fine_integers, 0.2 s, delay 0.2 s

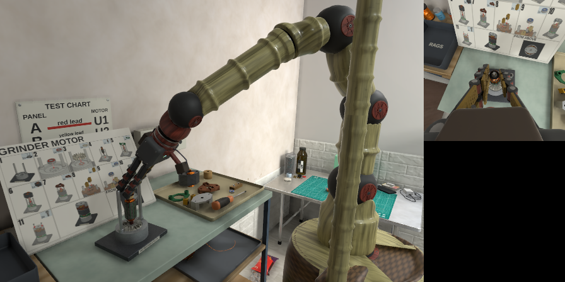R 400 515 163, 57 28 -77, 43 -90 -1, 22. Camera -244 781 440, 74 -64 -22, -65 -76 0
40000,51540,16261,-27461,-6121,-9835,2244

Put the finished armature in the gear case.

40050,51521,16269,-27445,-6114,-9842,3744
